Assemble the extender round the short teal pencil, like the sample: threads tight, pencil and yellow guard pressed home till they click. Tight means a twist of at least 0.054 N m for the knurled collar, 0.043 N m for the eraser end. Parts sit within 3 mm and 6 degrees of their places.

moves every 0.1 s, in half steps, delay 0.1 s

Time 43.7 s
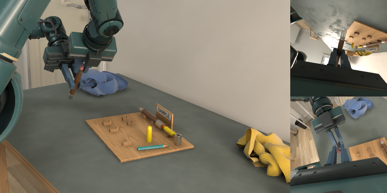C520 R460574502463571561591515538013e474491408 L457586503542557429585504553012e361553554

R502502501494514506500
R500500500500498500500 L500500500500500500500
hold
hold
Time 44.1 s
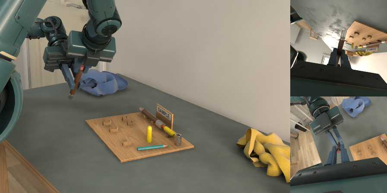C520 R460574502465571561593518533013e473490408 L457586503542557429585504553012e361553554

hold
hold
R500500500499506504500
R500500500496514507500
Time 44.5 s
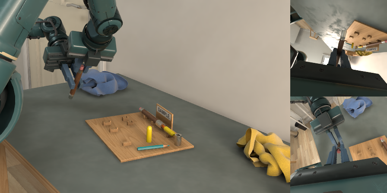C520 R460574502464571561592517534013e473490408 L457586503542557429585504553012e361553554

R502500501493518510500
R502500501493518510500
R502500501496512507500
R500500500
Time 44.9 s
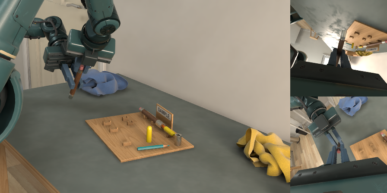C520 R460574502467571562594524522013e471489408 L457586503541557429585505553013e361553554

hold
hold
R500500500500500500514
R500500500500500500512
hold
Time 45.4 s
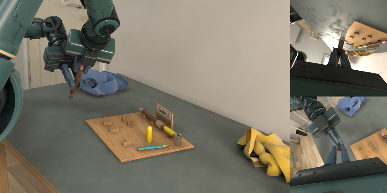C520 R460574502467571562594525522019e471489408 L457586503541557429585504553013e361553554

hold
R501496498
R504492493
R509484484501496496500e505494478
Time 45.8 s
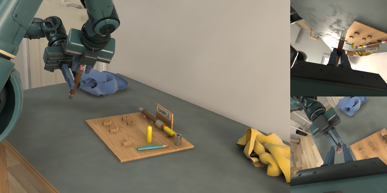C520 R461573501467571562594525522025e471489408 L457586503542557429585504553013e361553554

R516476476504488489500e508492467
R521474471506470473497e517494459
R527480466511450457507e522498461 L500500500501502498500
R533488466515434444500e530506463 L500500500504504495500
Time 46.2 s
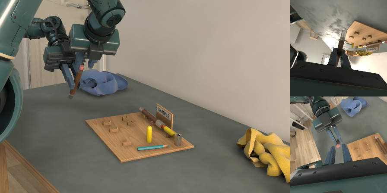C520 R464569496468574559592511537022e473488402 L457586503542557429585504553013e361553554

R539498468517424436500e532510470 L499498502509510490500
R542506471516416434500e532514478 L499498502514516483500
R544512474516412436500e530518484 L501498504517520478500
R543516476515410438500 L499500504518522474500
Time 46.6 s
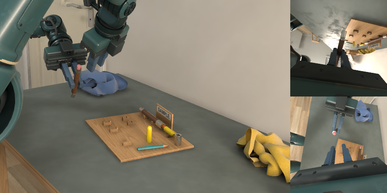C520 R472568490472581551553468579022e479489395 L457586504541558429589492545013e361553554

R543520476514408440500 L499498504521524473500
R543522476511406443500 L499496502520524475500
R543522476511404445500 L501496502520524475500
R542522477510402449500 L501498504520526475500
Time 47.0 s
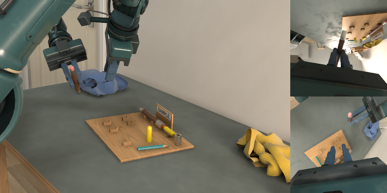C520 R481573484477588542476453585022e486495393 L457585504540561431591470527013e361553554

R542524479508402452500 L499498504520526475500
R540526479506400454500e532532497 L499498504520524475500
R540526479505398456500e530532499 L499498504518524474500
R540526479504396459500e529536501 L499496504518526474500
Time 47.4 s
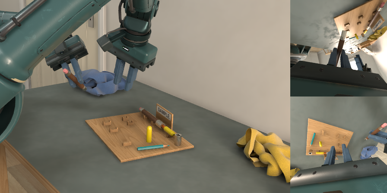C520 R490578480482593532413470540022e494502391 L457585505539563433587451504013e362553554

R539528481501396463500e529538502 L501496504520526477500
R539530481500396466500e526538504 L501498502520526477500
R537530480499394468500e524536505 L501498504520528477500
R537532482498392472500e521536506 L499498504520528477500
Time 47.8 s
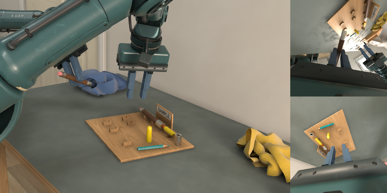C520 R498584476488597521406495467022e500510392 L457585506538566435575437480013e363553555

R534532483495392475500 L499496504518526476500
R534536483492392477500 L499496504518526476500
R532536485492392479500 L499498504518528476500
R527536485492394485500e510530514 L501498504517528478500
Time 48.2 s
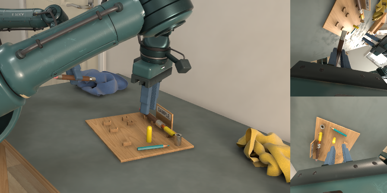C520 R506591472494599510457506410022e505518393 L457584507537568437557430458013e363553555

R522538488491400489500 L501498502517526480500
R516532490490420491500 L499498502514520483500
R510522495494444494500 L499498502510514488500
R504512499497468497500 L499500502506508494500
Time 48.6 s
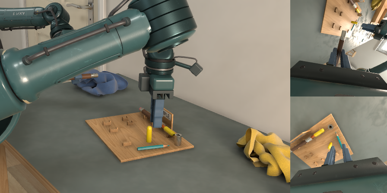C520 R510598470499600501521501402022e507524396 L457583508536570438539429441013e364553555

R502506501499486498500 L500500500
hold
hold
hold
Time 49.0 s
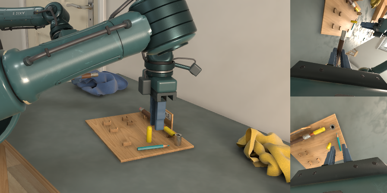C520 R511599470500600500531500405022e507526397 L457583508536571439536429439013e364553555

R498506499
R494514498500502500500
R495528496
R497538497
R498544499
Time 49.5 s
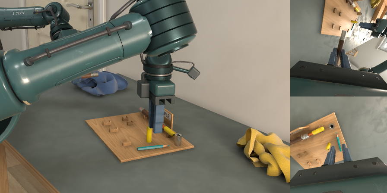C520 R510602469500600500530500404022e508527397 L457583508536571439536429439013e364553555

R498542499
R500536500e502510507
R500528500
R500516500
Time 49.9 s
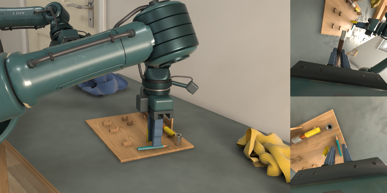C520 R509610469500600500530500404022e509530399 L457583508536571439536429439013e364553555

R500510500
hold
hold
R500500500500500500478
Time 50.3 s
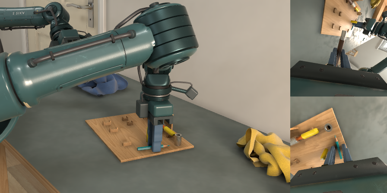C520 R509613469500600500530500404022e509531399 L457583508536571439536429439013e364553555

hold
hold
hold
hold
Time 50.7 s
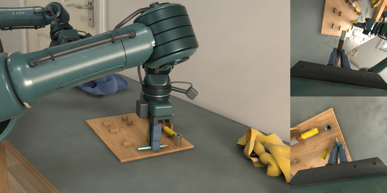C520 R509613469500600500530500404007e509531399 L457583508536571439536429439013e364553555

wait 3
R500492500
R500482500
R499466504502500501500
R497452510505500504500
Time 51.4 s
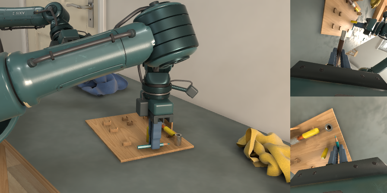C520 R509611469500600500530500404007e509531399 L457583508536571439536429439013e364553555

R490436526512496508500
R482428547519494512500
R470428577529490515500
R461432601536488517500e495504524
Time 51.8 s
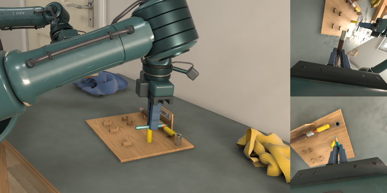C520 R507599475495600508531509406007e508528397 L457583508536571439536429439013e364553555

R452442615540488521500e493512536
R448450620542488519500
R446462621542490519500
R442470620543490517500
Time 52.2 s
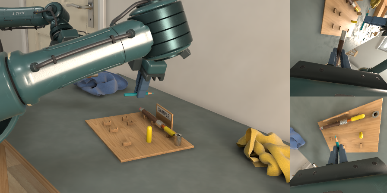C520 R498586497480592533536539415007e507530404 L457583508536571439536429439013e364553555

R441484612539490516500
R442494595536492513500
R454502568528494511500
R469506541519498506500e495520515
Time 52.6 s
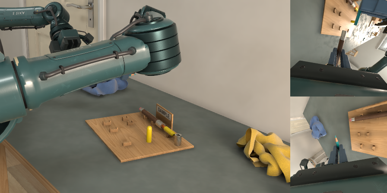C520 R486582520467577555536564432007e505540415 L457583508536571439536429439013e364553555

R484506518510500503500
R492502506
hold
hold
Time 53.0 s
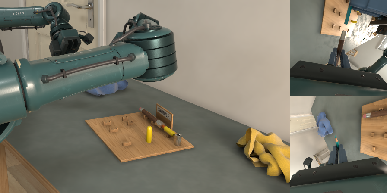C520 R482582526464571561534571438007e504542417 L457583508536571439536429439013e364553555

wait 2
R499498498500498500500
R495498496
R491496495
R491498495
R492498493
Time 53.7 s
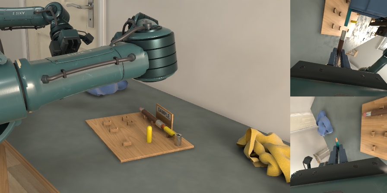C520 R480582525463571561535571439007e504542417 L457583508536571439536429439013e364553555

R492500493
R491500495
R489500495
R491500495
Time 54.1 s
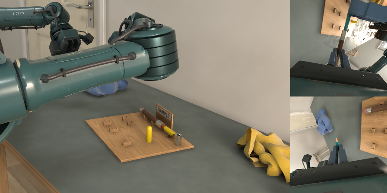C520 R479582524463571561535571439007e505541416 L457583508536571439536429439013e364553555

R492500493
R490500493
R489500495
R489500495
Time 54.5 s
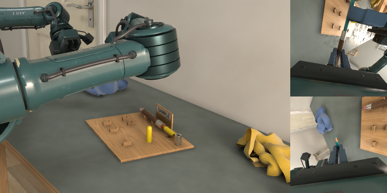C520 R477582523464571561535571439007e505540415 L457583508536571439536429439013e364553555

R491500495
R491500495
R491500495
R489498495
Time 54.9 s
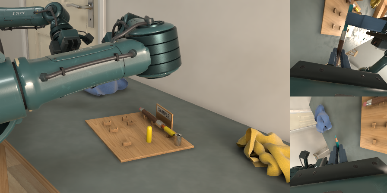C520 R474582522463571561535571439007e505540414 L457583508536571439536429439013e364553555

R492498493
R492500493
R493500496
R493500496
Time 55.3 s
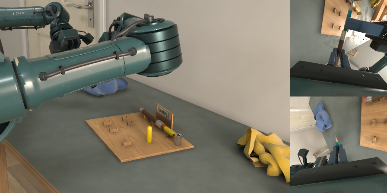C520 R473582520464571561535571439007e505539413 L456583507536571439536429439013e364553555

hold
R494500498
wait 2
R498500499
R501500502
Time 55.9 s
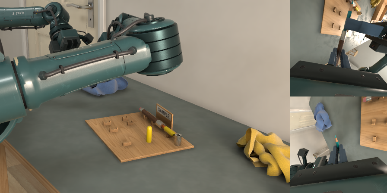C520 R472582520464571561535571439007e505538413 L456583507535571439536429439013e364553555

hold
R502500501
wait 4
R502500501
hold
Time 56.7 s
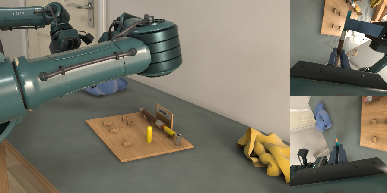C520 R473582521464571561535571439007e505539413 L457583508536571439536429439013e364553555

hold
hold
R500500500500500500525
hold
hold
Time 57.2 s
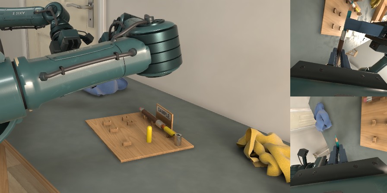C520 R473582521463571561535571439011e505539413 L457583508536571439536429439013e364553555

hold
hold
hold
R501498496
R504492493
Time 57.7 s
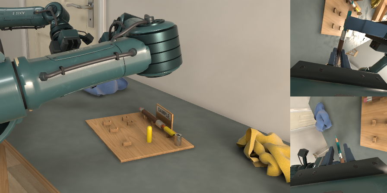C520 R473582521463571561535571439032e505539413 L457583508536571439536429439013e364553555

R514486483496504501500
R526480468489510503500
R544480451477518506500
R564486434467530506500e503454463
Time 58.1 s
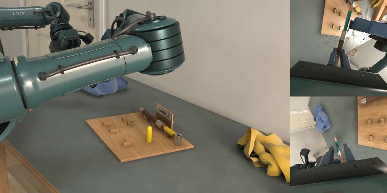C520 R476579517465572559532569435032e506537410 L457583508536571439536429439013e364553555

R580502424456540507500e499450464
R592518419451548508500e496458472
R598532419450552506500
R600540420451556502500
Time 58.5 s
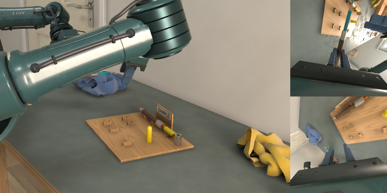C520 R491579502474586545508548412032e506528403 L456583508536571439536429439013e364553555

R595548422453558496500
R594556424454558492500
R586562432459556492500e492494519
R571564445464552489500
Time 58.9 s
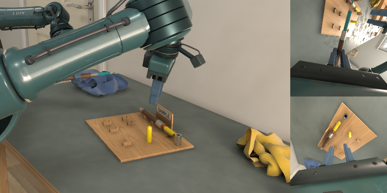C520 R512589485489597521469516406032e506525401 L456583508536571439536429439013e364553555

R552556460472542489500
R531542474482528490500
R517526486489516495500
R506512495
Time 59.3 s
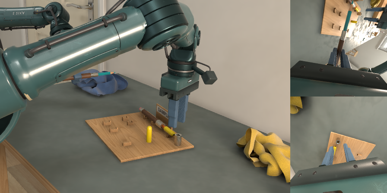C520 R524600476499600502442501419032e505526406 L457583508536571439536429439013e364553555

hold
R500500500501500498500
hold
hold
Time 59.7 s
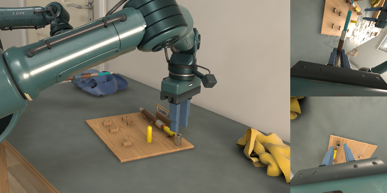C520 R525602476500600500439500420032e504526406 L457583508536571439536429439013e364553555

R500506500
R499514502
R499524502
R499528502
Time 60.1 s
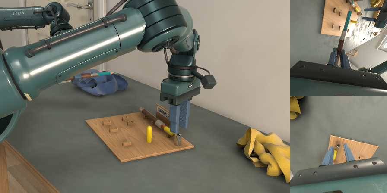C520 R525603476500600500439500420032e505527407 L457583508536571439536429439013e364553555

R499528502
R500522500
R500514500
R500508500
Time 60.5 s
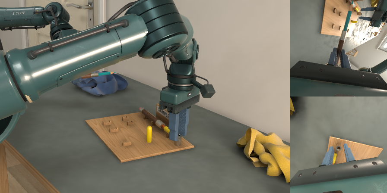C520 R525609476501600500439500420032e505529408 L457583508536571439536429439013e364553555

R500504500
hold
R500500500500500500468
hold
